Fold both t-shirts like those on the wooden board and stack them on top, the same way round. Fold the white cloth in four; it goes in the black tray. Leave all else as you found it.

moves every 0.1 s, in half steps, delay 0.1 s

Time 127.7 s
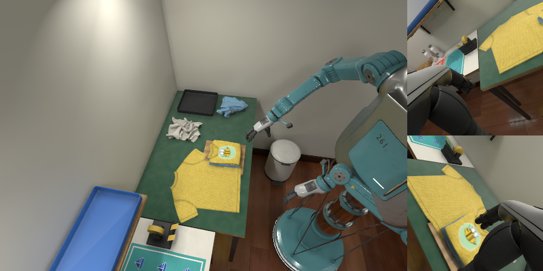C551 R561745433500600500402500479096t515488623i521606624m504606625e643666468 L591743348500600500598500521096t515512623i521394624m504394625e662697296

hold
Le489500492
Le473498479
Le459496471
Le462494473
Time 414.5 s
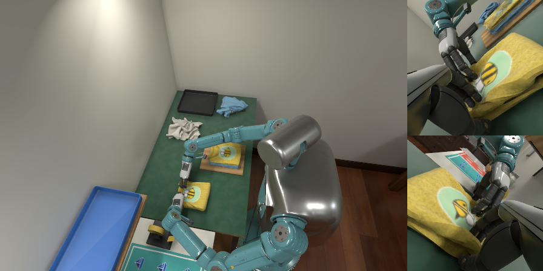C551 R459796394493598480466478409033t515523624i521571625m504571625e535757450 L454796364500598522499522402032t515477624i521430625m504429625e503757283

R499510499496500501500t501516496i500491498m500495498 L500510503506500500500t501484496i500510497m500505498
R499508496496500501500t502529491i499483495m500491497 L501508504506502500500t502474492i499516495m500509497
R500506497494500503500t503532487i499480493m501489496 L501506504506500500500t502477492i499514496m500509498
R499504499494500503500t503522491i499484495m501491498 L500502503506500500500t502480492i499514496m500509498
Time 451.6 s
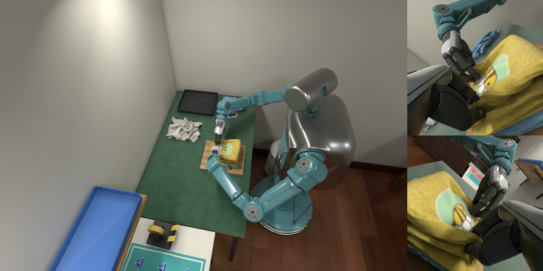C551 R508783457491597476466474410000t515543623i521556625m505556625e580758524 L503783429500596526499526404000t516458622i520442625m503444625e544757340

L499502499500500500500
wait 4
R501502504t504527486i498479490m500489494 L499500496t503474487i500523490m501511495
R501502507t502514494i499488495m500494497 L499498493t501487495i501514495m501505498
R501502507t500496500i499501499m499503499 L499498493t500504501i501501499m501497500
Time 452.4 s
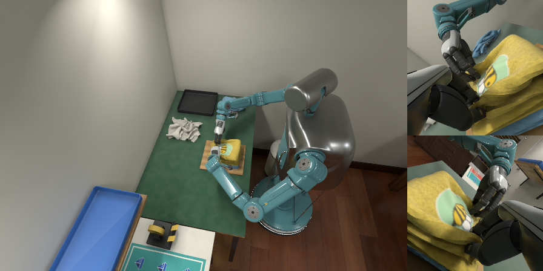C551 R508783458491597476466474410000t515542623i522556625m505556625e580758524 L503783429500596526499526404000t516458623i520442626m503444625e544757340

R501500507t500493502i499502500m499502500 L499500493t499507502i500499500
R503500508t500486502i499508500m499508500 L499500493t499514502i500493500m500493499
R504498507t500490502i500504500m500504501 L499498493t499509501i500497500m500498499
R503498506t500488501i500509500m500509500 L500496494t500509500i500492499m500493499
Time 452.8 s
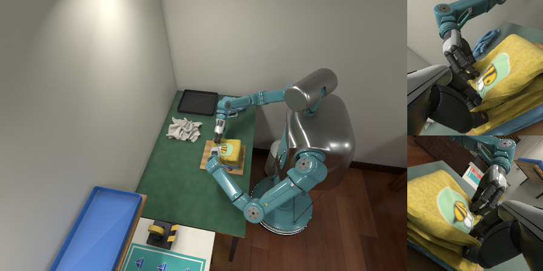C551 R509783459491597476466474410014t515533624i521562625m504562625e580758524 L503783428500597526500526403015t515468625i521438626m504438625e545757339

R501498507t500498500i500503500m500503500 L500496494t500501500i500498500m500499500
R501498507t500495500i500506500m500506500 L500498494t500505500i500494500m500494500
R503498506t500500499i500501500m500501500 L500498494t500502500i500498500m500498500
R501498504t500494500i500505500m500505500 L500498494t500507500i500494500m500494500
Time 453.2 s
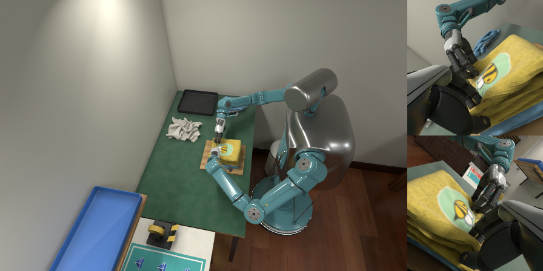C551 R509783460491597476466474410027t515526625i521568625m504568625e581758525 L503783426500597526499526403025t515473625i521433625m504433625e545757338

R501498504 L500498494t500505500
hold
Rt500498500
L500500500m500499500
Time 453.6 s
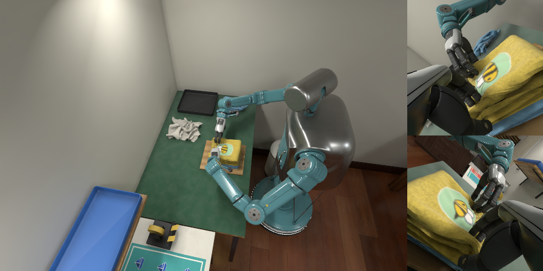C551 R509782461491597476466474410035t515522625i521572625m504572625e582757526 L503782425500597526499526403035t515479625i521428625m504428625e545757337

R499500501
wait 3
R500490500503500500500 L499490499497500500500
R500478503506500497500 L497478497494500500500
R499466504510500496500 L496466496489500500500
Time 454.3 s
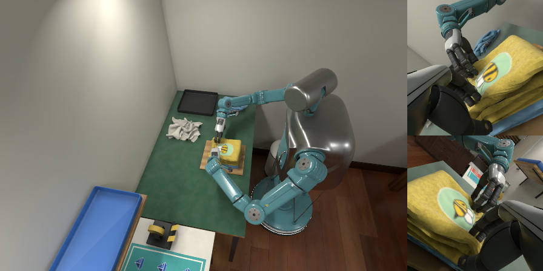C551 R509782461491597476466475409036t515521625i521572625m504572625e581757526 L503782425500597525499525403036t515479625i521428625m504428625e545756337

R497460506511502494500 L493460496487498499500
R492456506513504496500 L489456497486496500500
R489456506513506496500 L487456499486494500500
R487460504511506494500 L486460500486494500500
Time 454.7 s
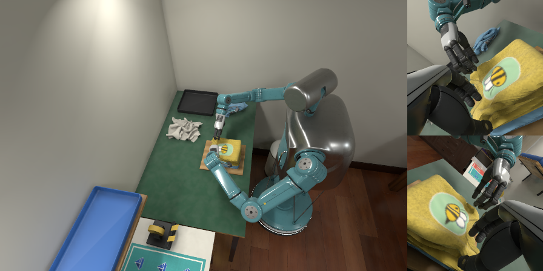C551 R508774463494599484464483408036t515521625i521572625m504572625e577752527 L501774424500599517501517401036t515479625i521428625m504427625e540751338

R484464504511506494500 L484464502489494500500
R484472504510504496500 L486472503492496500500
R489480503506502497500 L490480501494496500500
R496490501 L494490500
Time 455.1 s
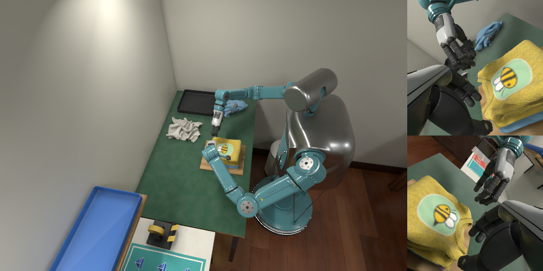C551 R506766464497600493460492409036t515521625i521572625m504572625e571746526 L498766424499600509505509400036t515479625i521428625m504427625e535745342

hold
hold
hold
R500498503500508500500 L500498497499494499500
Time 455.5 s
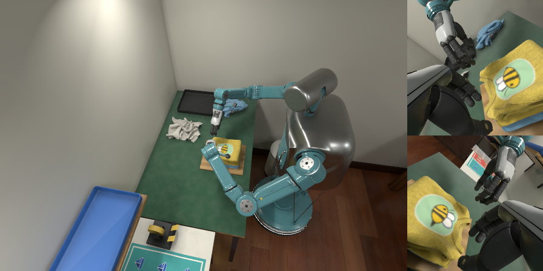C551 R505765464497600493459493409036t515521625i521572625m504572625e570745525 L497765424499600507506507400036t515479625i521428625m504427625e535744342

R501496504501516499500t500501500i500499500m500499500 L499496493499484499500t500499500i500501500
R501494507501524499500 L499492487497476500500m500501500
R503492508501530499500t500502500 L498492484497470500500m500502500
R504492510501534499500t500501500 L498492484497468497500t500499500i500501500
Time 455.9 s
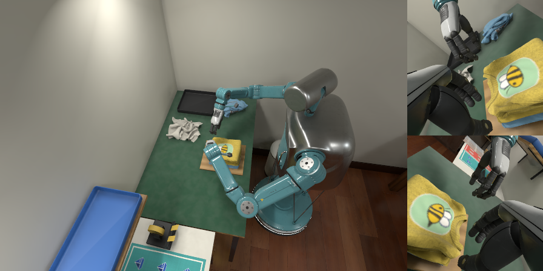C551 R505764465497600494448494415034t515522625i521571625m504571625e571745527 L497764422499600506519506402035t515478625i521428625m504428625e535744340

R504492510503534497500t500501500 L498492484497468497500t500499500i500501500
R504492510503532497500i500499500m500499500 L498492484497468500500t500499500
R504492510503532497500t500501500i500499500 L498490484497468500500
R504492510501532499500i500499500m500499500 L500490483497468497500t500495499i500503499m500501500
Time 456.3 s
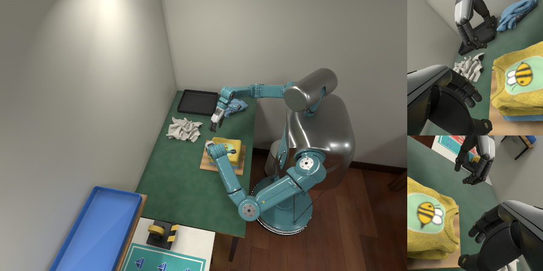C551 R506762468498600497429496430033t515523625i521571625m504571625e573745529 L497762419499600504541504409033t515477625i521429625m504429625e536744337

R504490510501532499500 L500490483497468497500t500498500i500502500
R503490511503532497500t500501500i500499500m500499500 L498492484497468500500t500497500i500502500
R501492510503532497500 L498492484497468500500t500501500m500501500
R503492508501530499500t500505499i500497500m500498500 L500492486496470499500
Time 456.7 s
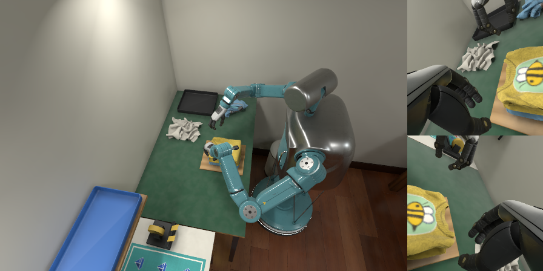C551 R507760470499600499414498449031t515524625i521570625m504570625e573745530 L497760415499600502561502421028t515474624i521432625m504430625e537743335

R504494507501526499500t500501500i500499500 L499492487499472499500t500501500m500499500
R503494506501520499500 L499494490499478499500m500501500
R501496504501516499500 L499496493499486499500
L500498497497492500500
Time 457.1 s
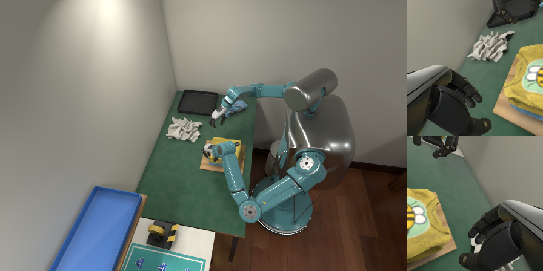C551 R507759472500600500406500465028t515525624i521568625m504568625e573745529 L496759413500600500575500434029t515475624i521432625m504431625e537743335

Lt500499500
L500500500500500500500
hold
hold
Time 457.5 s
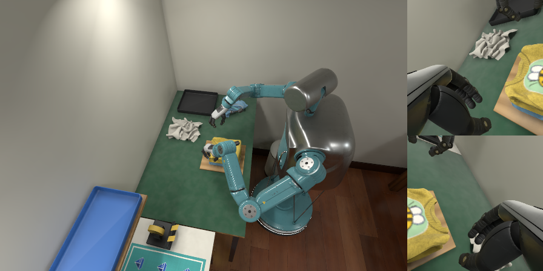C551 R508759472500600500406500467028t515525625i521568625m504568625e572745529 L497759412500600500576499435028t515475624i521432625m504432625e536743335

B501501497
B502501490
B503502480
B505503468
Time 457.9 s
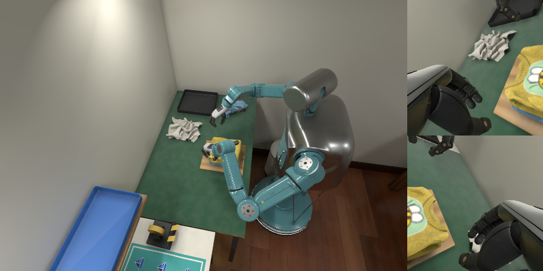C551 R508759474500600500405500469028t515525625i521569625m504568625e573745529 L496759415500600500575500434027t515474624i521432625m504432625e535743336

B507504458
B508504449
B509505441
B510506434
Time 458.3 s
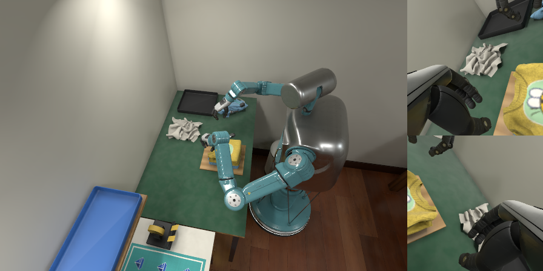C551 R513759489500600500402500482028t515525625i521569625m504568625e584745534 L493759432500600500565499424027t515474624i521432625m504432625e523743348

B512506429
B513506426
B513506423
B512507422
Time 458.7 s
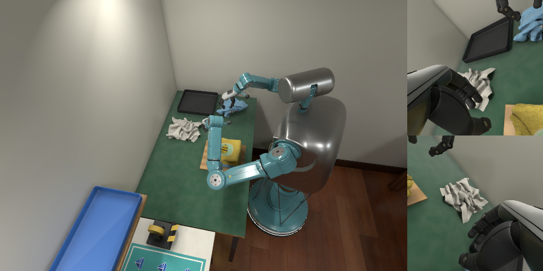C551 R526759512500600500400500504028t515525625i521569625m504568625e605745540 L494759461500600499547499412027t515474624i521432625m504432625e504743371

B512507423
B512506426
B511505430
B510505436
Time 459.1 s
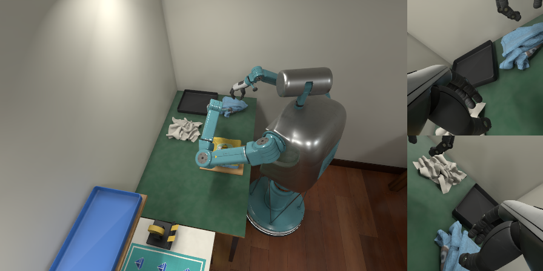C551 R545759532500600500404500527028t515525625i521569625m504568625e628745541 L501759490500600499525499403027t515474624i521432625m504432625e491743400

B509505443
B508505451
B507504459
B505503469
